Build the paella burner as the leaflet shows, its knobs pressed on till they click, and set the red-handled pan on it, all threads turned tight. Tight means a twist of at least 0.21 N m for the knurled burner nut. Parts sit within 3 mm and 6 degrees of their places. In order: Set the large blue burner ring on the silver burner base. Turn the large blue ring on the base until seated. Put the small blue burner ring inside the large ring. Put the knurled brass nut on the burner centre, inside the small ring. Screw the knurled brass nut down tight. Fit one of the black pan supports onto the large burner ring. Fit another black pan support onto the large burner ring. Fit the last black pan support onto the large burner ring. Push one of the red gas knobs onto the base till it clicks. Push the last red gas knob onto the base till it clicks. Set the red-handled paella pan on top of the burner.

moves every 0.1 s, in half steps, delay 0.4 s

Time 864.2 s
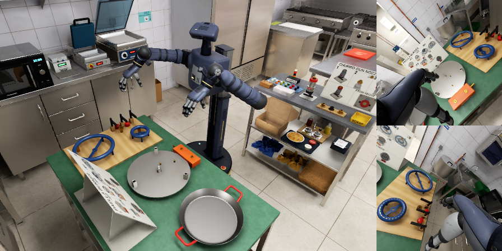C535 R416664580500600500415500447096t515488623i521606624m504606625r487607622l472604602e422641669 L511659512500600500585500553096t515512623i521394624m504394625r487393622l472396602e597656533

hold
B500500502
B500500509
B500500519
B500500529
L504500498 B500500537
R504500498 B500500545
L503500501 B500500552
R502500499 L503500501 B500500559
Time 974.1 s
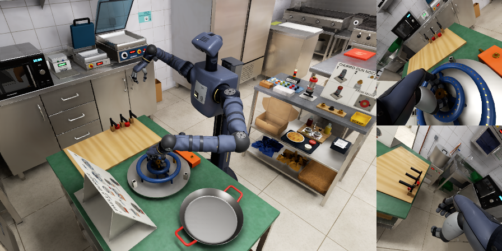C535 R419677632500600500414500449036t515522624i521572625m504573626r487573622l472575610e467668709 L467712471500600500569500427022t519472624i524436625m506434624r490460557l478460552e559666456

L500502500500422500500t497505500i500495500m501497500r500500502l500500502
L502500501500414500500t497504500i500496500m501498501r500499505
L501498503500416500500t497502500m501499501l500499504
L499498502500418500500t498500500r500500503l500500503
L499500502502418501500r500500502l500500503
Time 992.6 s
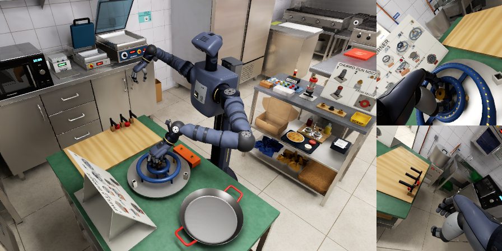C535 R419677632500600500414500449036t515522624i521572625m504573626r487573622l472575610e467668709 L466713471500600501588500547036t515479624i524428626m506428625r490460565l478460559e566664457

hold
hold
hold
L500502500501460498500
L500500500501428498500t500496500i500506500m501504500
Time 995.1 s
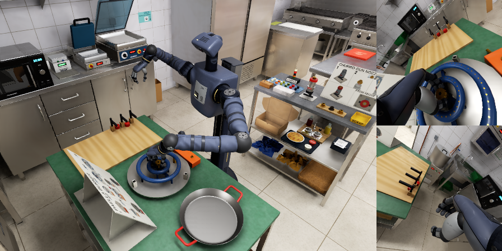C535 R419677632500600500414500449036t515522624i521572625m504573626r487573622l472575610e467669709 L467713471500600499576499435023t517473624i524435625m507434624r490459557l479460552e563666457

L500500500500444500500t499504500i500495500m500495500r500500501l500500501e540482499
L502500501500418500500r500500503l500500502
L502498501500414500500t499502500r500501504
L501500503500418500500t499500500l500500502
L499500502500418500500r500500502
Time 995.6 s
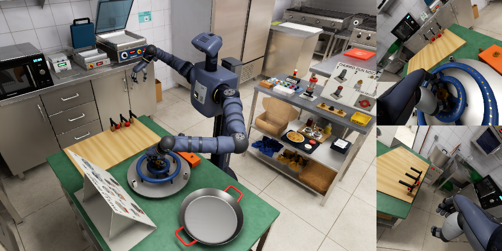C535 R419677632500600500414500449036t515522624i521572625m504573626r487573622l472575610e467669709 L466713470500600500576500435031t516477624i524431626m507431625r490460558l479460553e560667457

L500500500499418502500r500500502l500500502e499510502
L500500500499414502500r500500502
L500500500500408500500r500500502l500500502
L498500499500406500500
L497500501500406500500r500499502l501501502
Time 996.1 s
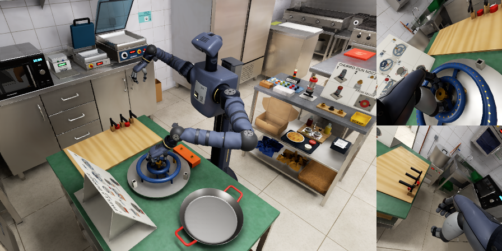C535 R419677632500600500414500449036t515522624i521572625m504573626r487573622l472575610e467668709 L466713471501600500599499515036t515479624i524428626m507428625r490461563l478460556e569664457

L497500501500406500500e413506506
L500500500499406497500t500498500i500503500m500501501
L501500498499434497500t500495500i500506500m500504501e434502509
L502502501499476497500i500506500
L502500501499502497500t500495500i500505500m500506500
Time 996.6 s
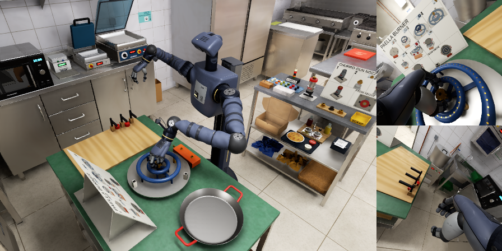C535 R419677632500600500414500449036t515522624i521572625m504573626r487573622l472575610e467668709 L466713471499600501560500580036t515479624i524428626m507428625r491460565l479461559e558667457

L503500499499510497500t500496500
L501500498501540498500t500493498i499504498m499504498
L500502500501582498500t501483495i498509497m499508496r500500497l500500498
L503500499500604500500t501475491i498512496m499511495e597482491
L504498498501606503500t501474491m500511496l501500497
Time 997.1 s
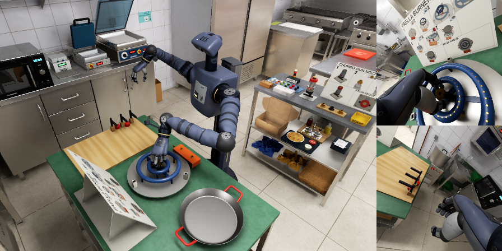C535 R419677632500600500414500449036t515522624i521572625m504573626r487573622l472575610e467668709 L466713471500600500529500596026t516474625i524434626m507432626r491460566l479461559e545668458

L502498497501600503500r499500497e572482501
L500498496500590500500t499474491i498513496m500512495l501499497
L500498496500584500500t499475491i498512496r500500497
L500498496501584503500t498477492i499511497m500511496r500500497l500500498
L499498495501582503500t498480493i499509497m500509497l500500498
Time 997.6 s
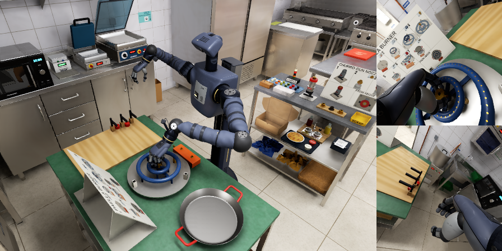C535 R419677632500600500414500449036t515522624i521572625m504573626r487573622l472575610e467669709 L466713471501600500588499547021t518472624i524437625m506434625r491460563l479461557e563665456

L499498495502584501500t497482495i499508498m500508498r500499497l500500498
L498498496502588501500t497484495i498507498m499507497l500499498
L496498495502588501500t497488497i499506499m500506498
L495498497502564501500t499495499i500503499m500503499r500500501l500500501
L495498497502530501500t500501500i501500500m501500500r500501501
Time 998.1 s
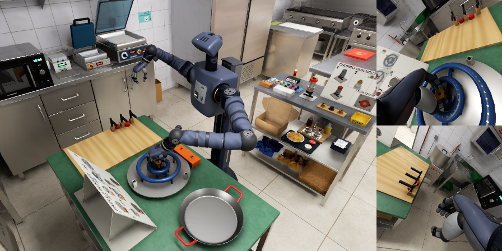C535 R419677632500600500414500449036t515522624i521572625m504573626r487573622l472575610e467668709 L467713471501600499596499471021t517472624i524437625m507434625r490460559l479460553e568664457

L497498498500504500500t500501500i500498500m500498500r500501501
L497500498499490502500t499502500i500497500m500496500
L498500499500462500500t499503500i499496500m500495500
L500500500500428500500t498504500i499494500r500500502l500500502
L502498501500414500500t497504500l500501504
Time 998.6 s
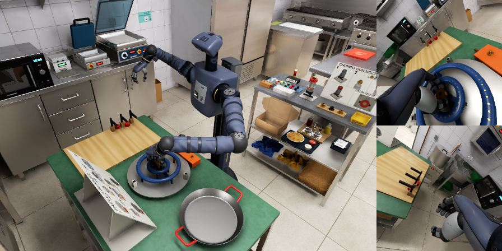C535 R419677632500600500414500449036t515522624i521572625m504573626r487573622l472575610e467668709 L467713471500600500567500426024t519474624i525436625m507434625r490460558l479460553e558667457

L502498501499416502500t498502500r500499504
L499500502499418502500m499499500r500500504l501501504
L499502502502418501500i500499500r500500504l501500502
L498500499502416501500l500500502
L500500500500412500500r499500502
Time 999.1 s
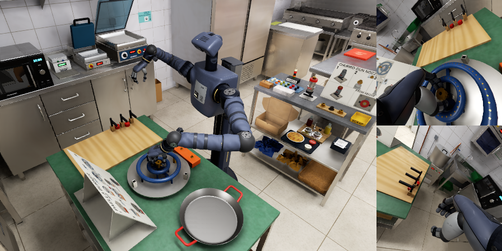C535 R419677632500600500414500449036t515522624i521572625m504573626r487573622l472575610e467668709 L466713470501600500596499470035t516479625i524429625m507428625r491460560l478461556e566665457

L500498500500408500500l500500501
L497500501500406500500t499499500
L497500501498416499500
L500500500498452499500
hold
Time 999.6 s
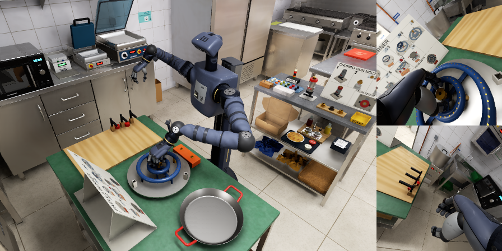C535 R419677632500600500414500449036t515522624i521572625m504573626r487573622l472575610e467668709 L466713471500600500588500547037t516479625i524428625m506427625r490460565l478461559e566665457

hold
hold
hold
L497502501501460498500
L500500500501428498500t500496500i500504500m500504500
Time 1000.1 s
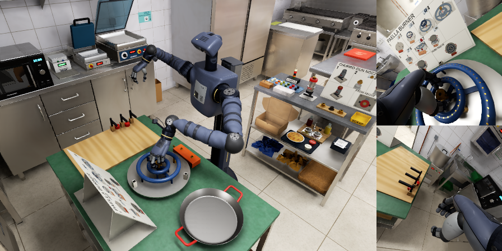C535 R419677632500600500414500449036t515522624i521572625m504573626r487573622l472575610e467668709 L466713471499600500557501582036t515478624i524428625m506427625r490460566l479461560e555668457

L499500502498448499500t500495500i500505500m500505500
L500500500498484499500t500495500i500505500m500505500
L501500498500504500500t500498500i500505500m500505500
L503498499500518500500t501492498i500503499m500503499
L501500498500554500500t501482495i499507498m500507497r500499498l501500498
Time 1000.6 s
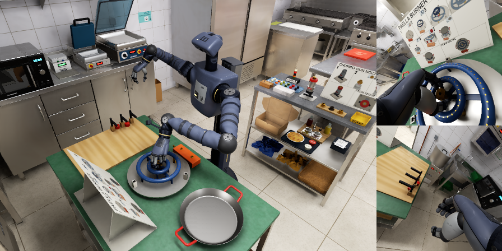C535 R419677632500600500414500449036t515522624i521572625m504573626r487573622l472575610e467668709 L466713471500600500529500596032t515477625i524430625m506429625r490460566l479461560e547669458

L500500500500590500500t502475492i498510497m500510496r500500497e583482490
L500498500500606500500t502475492i498510497m500510496l501500497
L501498498502610501500t502474490i498511496m500511495r500500497l501500497
L499498497502602501500t502473490i498514496m500513495r500500497e563478500
L498498499501592503500t501473490l500500498
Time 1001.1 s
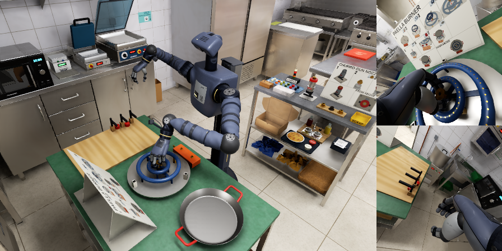C535 R419677632500600500414500449036t515522624i521572625m504573626r487573622l472575610e467668709 L466713471501600500552500585024t516473624i524434625m506434625r490460565l479461559e550669458

L498498499501586503500r500499497l500500498
L498498499502584501500
L498498499502582501500t500475491i499512496m500510496r500499497l500499498
L498498499502586501500t499477492l500499498
L498498499502592501500t499478493i499511497m500509497r500499498
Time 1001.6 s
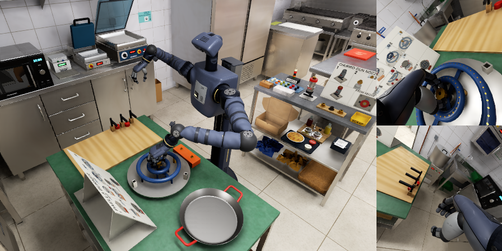C535 R419677632500600500414500449036t515522624i521572625m504573626r487573622l472575610e467668709 L467713471501600499600499509023t516472624i523434625m506434625r490460560l479461555e568664457

L496498500502580501500t499488497i499506499m500505499r500499500
L496498500502544501500t500499500i499501500m500501500r500500501l500501501
L497498501t500501500i499499500m500499500
L500498500500498500500t499502500i499497500m500497500
L500500500500474500500t499503500i500496500m500496500e517490499
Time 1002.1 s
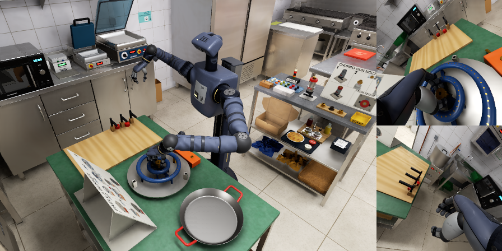C535 R419677632500600500414500449036t515522624i521572625m504573626r487573622l472575610e467668709 L467713471501600500572499430024t516473624i524434625m506434625r490459557l478460552e560667457

L500500500500440500500t499504500i500495500m500495500r500501502l501500501
L500500500500418500500i500497500r500502503l501501502
L502500501500414500500t499502500r500502503l500499504
L501500503500418500500r500500502l500500504
L499500502500418500500t499500500r500500502
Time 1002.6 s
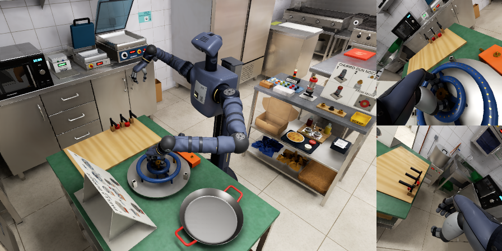C535 R419677632500600500414500449036t515522624i521572625m504573626r487573622l472575610e467668709 L466713470501600500577500437031t516477625i523430625m506431625r490459558l478461553e560667457

L497498501499418502500r500500502
L500498500499414502500r500500502l501500502
L500500500500408500500r500500502
L498500499500406500500l500500501
L498500499500404500500r500499501
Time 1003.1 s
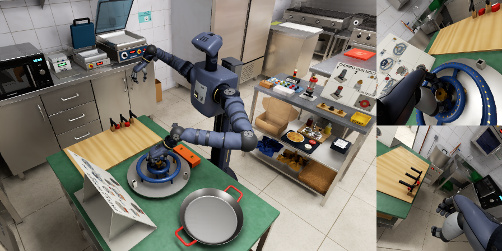C535 R419677632500600500414500449036t515522624i521572625m504573626r487573622l472575610e467668709 L466713471501600500600499510036t515479625i523428625m506428625r490461562l478461558e569664457

L500502500500404500500r500499501
L500502500499408497500t500497500i500503500m500502500r500499501e407508511
L500500500499440497500t500494500i500505500m500505500
Li500505500
L502502501499502497500t500495500i500505500m500505500
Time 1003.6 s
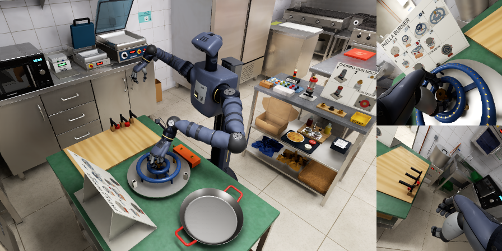C535 R419677632500600500414500449036t515522624i521572625m504573626r487573622l472575610e467668709 L466713471499600500550500586036t515479625i523428625m506428625r490460565l478461559e553668457

L503502499501514498500t500497499i500501499m500500499
L501500498501546498500t501488497i500504499m500504498r500500499l501499499
L500500500501584498500t501478493i499509497m500509496r500500497l501500497
L503500499500604500500t501473490i499512496m500512495l501500497
L504500498499606502500m500511496r500500497l501500497e588482497
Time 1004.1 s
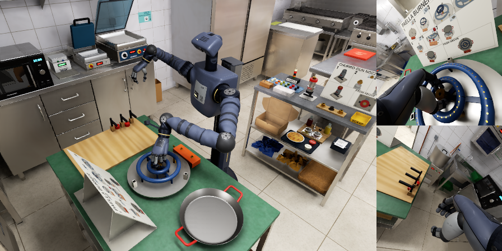C535 R419677632500600500414500449036t515522624i521572625m504573626r487573622l472575610e467668709 L466713471500600500529500596026t515474625i523434626m506433625r490460566l478461559e545668458

L500498496499600502500t500474491i498512497m499513496r500500497l501500497
L500498496502590501500e546482502
L499498495502584501500r500500497l500500498
L499500495501582503500t499476492i499510497m500511496r499500497l500500498
L499500495501582503500t498480493i499507497m501508497
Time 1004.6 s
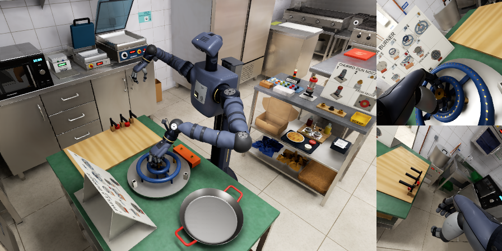C535 R419677632500600500414500449036t515522624i521572625m504573626r487573622l472575610e467668709 L466713471501600499589499546021t517471624i524436624m506433624r491460562l479461556e563665456

L499500495502584501500t497485495i499505498m501505498r500499498l500499498
L497500493500588500500t496488497i499504499m500504499
L496498495502588501500t497491498i499504499r500499499
L495498497502560501500t499496499i500502499m500502499r499500500l500500501
L495500497502526501500t500500499i500500499m500500499r500501501l500501501
